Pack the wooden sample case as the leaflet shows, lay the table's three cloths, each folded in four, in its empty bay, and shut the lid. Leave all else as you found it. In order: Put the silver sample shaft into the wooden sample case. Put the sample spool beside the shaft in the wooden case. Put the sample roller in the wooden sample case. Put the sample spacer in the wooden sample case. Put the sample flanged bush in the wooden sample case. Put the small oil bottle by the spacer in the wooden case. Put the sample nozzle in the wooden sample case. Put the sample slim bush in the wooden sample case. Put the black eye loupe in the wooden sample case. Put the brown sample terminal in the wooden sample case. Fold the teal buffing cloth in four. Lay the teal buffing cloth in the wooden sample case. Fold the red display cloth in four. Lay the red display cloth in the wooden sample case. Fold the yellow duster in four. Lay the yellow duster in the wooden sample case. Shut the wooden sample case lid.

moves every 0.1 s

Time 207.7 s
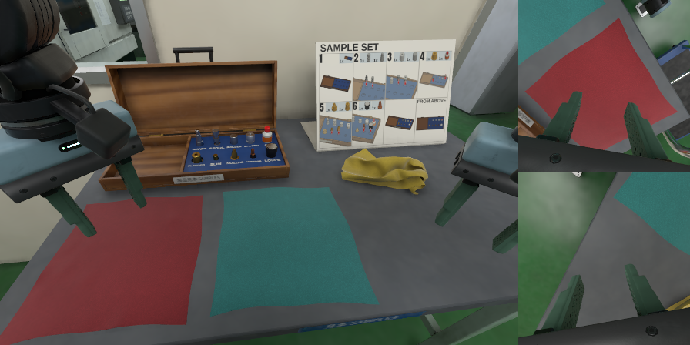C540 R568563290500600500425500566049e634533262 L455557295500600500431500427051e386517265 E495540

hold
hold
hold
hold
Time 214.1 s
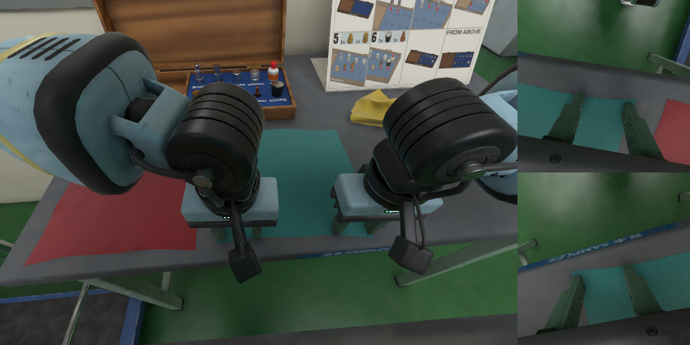C553 R540590284500600500400500498046e617541283 L492590284500600500400500499045e416528290 E496553

R500503500499500500497
hold
L500503500499500500500
hold
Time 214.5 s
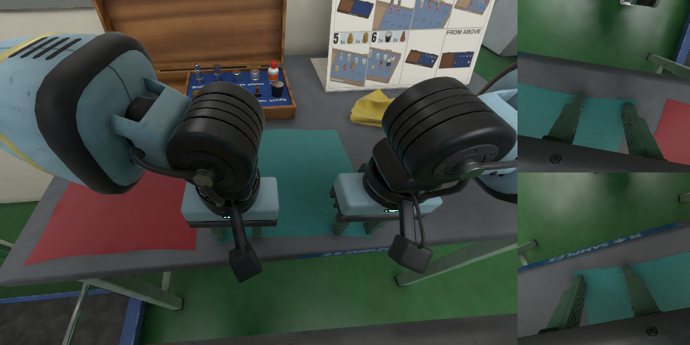C553 R540590284500600500400500498043e617541283 L492589284500600500400500499045e416528290 E496553

hold
R499503500500500500496 L501503500500500500494
R498503500500500500490 L502503500500500500490
R497503500 L503503500
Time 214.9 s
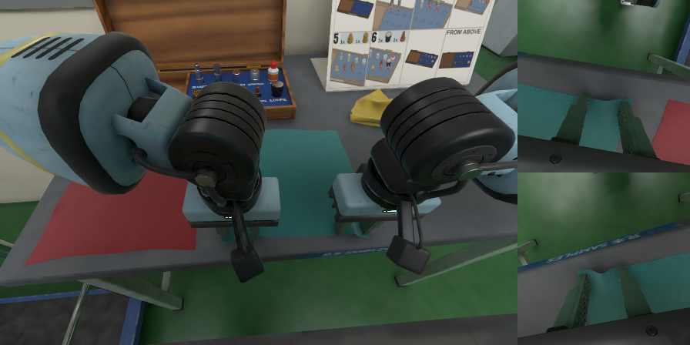C553 R540590284500600500400500498033e616541283 L492589284500600500400500498035e416528290 E496553

R497503500500500500493 L504503500499500500490
R496503500 L504503500
R496503500500500500493 L503503500500500500494e504496500
R496503500 L503503500e504497501
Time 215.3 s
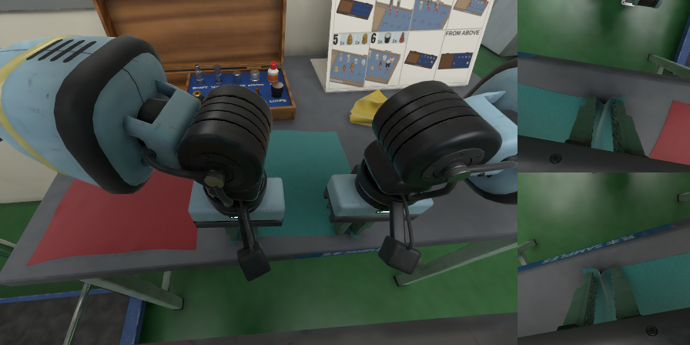C553 R538591285500600500400500498020e615541285 L494590284500600500400500498019e418528290 E496553

R497503500500500500494e499501502 L504503500500500500494
R497503499499500500500e499499502 L504503500
R496503501500500500495e498499502 L504503501500500500495
R496503500 L503503500
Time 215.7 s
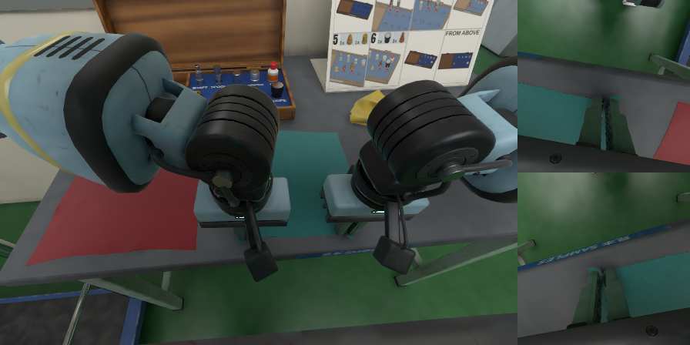C553 R537590285500600500400500498008e613541286 L495590284500600500400500498007e419527291 E496553

R496503500500500500495 L503503500499500500495
R497503500 L504503500
R497503500
L502503500
